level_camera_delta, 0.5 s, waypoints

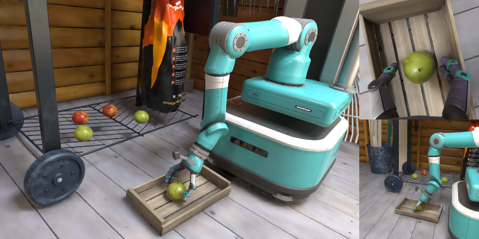R 46 515 662, -42 87 -27, -54 0 84, 80, tips 0 -48 122, 10 47 123, -10 46 123. Camera 557, 4 39 92, 99 -11 0

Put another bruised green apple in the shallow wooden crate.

R491392518499506501503t500499500i500501500m500502500
